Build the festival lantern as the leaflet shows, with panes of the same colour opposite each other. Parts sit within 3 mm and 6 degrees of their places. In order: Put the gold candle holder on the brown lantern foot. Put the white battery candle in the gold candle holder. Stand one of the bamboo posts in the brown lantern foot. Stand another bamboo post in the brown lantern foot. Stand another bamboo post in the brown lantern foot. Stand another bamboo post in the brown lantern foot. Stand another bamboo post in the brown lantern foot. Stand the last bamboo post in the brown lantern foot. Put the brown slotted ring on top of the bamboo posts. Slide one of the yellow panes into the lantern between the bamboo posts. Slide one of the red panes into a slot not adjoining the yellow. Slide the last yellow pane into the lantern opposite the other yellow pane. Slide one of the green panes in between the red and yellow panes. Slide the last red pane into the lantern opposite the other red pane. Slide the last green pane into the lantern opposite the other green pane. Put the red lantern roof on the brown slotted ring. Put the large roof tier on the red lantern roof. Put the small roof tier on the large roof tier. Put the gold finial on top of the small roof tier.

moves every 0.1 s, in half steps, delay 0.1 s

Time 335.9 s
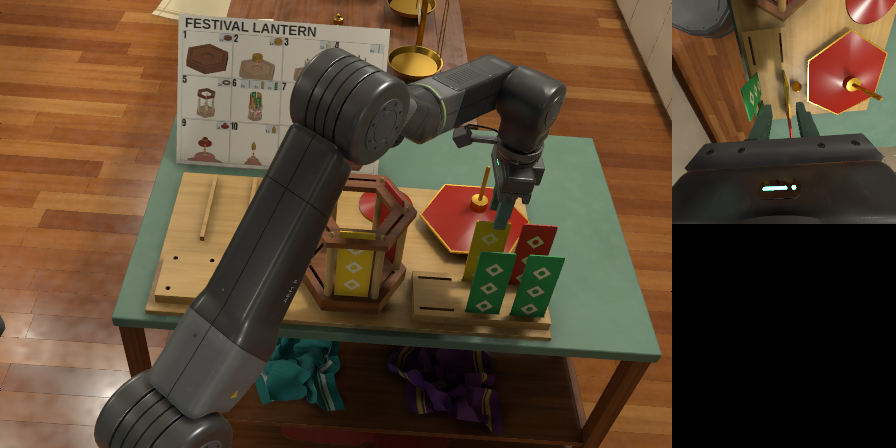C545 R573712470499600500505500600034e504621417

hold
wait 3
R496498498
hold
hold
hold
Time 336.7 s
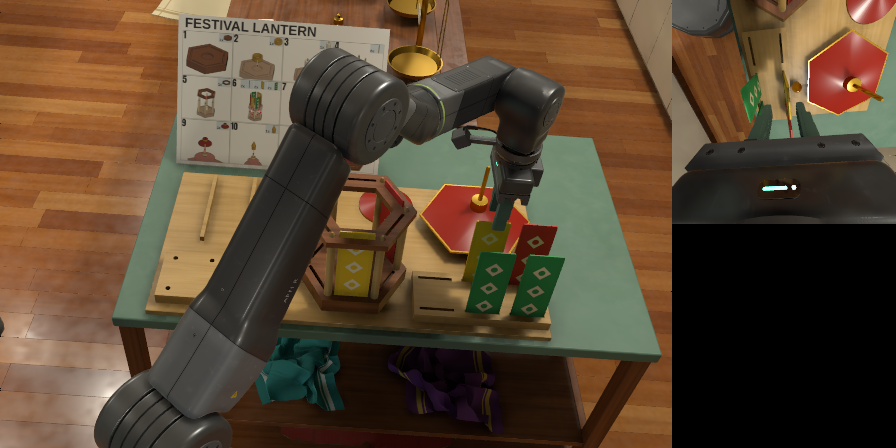C545 R572712470499600500505500600034e504620417

R499508499
R497520500
R496526498
R496524498501498499466
R497516497
R499508499
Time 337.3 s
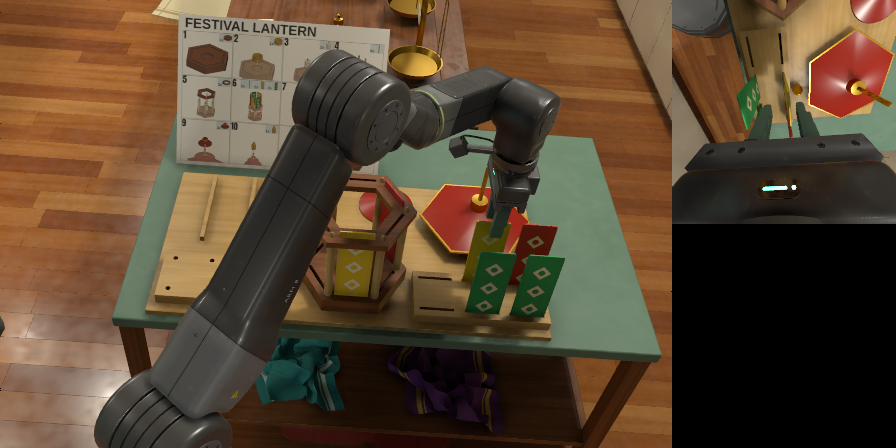C545 R572717470500600500505500600034e505621418

hold
hold
hold
hold
hold
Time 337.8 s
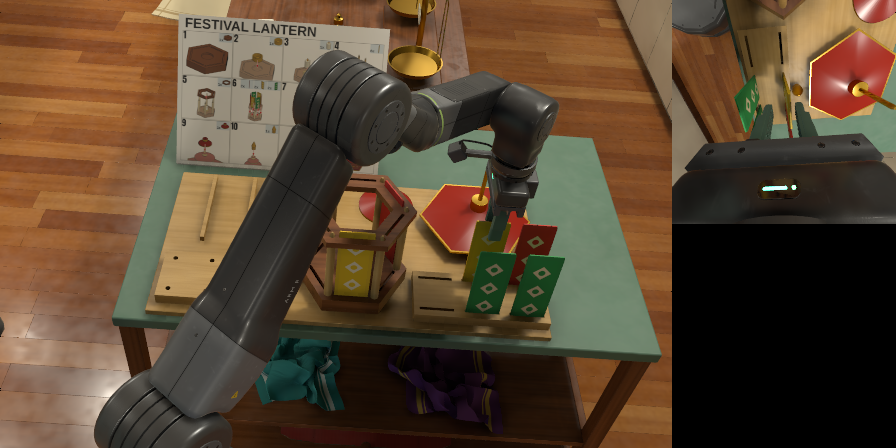C545 R572718470500600500505500600020e505622418

hold
R499488499
R499476499
R499454499
R497436500
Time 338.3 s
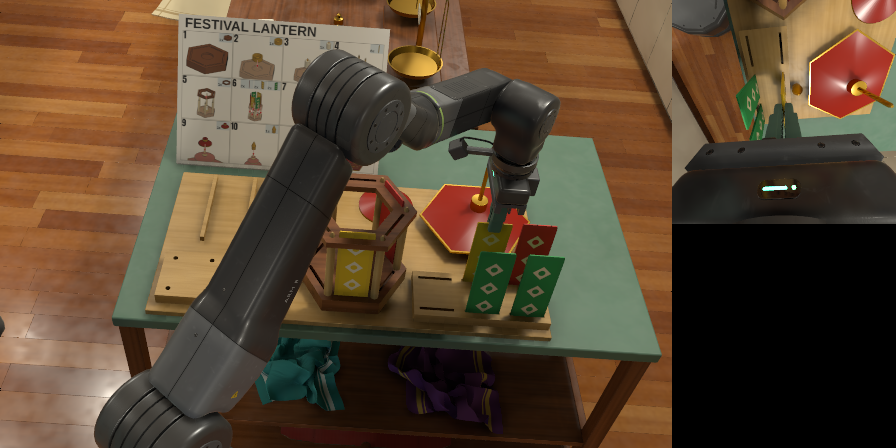C545 R572716470500600500505500600003e504621418

R497418500
R497408500
R491398502
R483394507
R468400518
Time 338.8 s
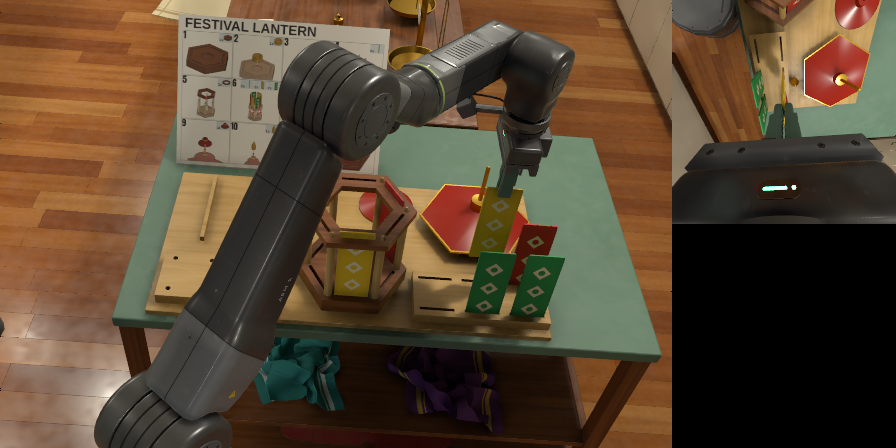C545 R572695470500600500505500600003e500616414

R452412527
R433430539
R418446546
R409462551
R405470550500502500500
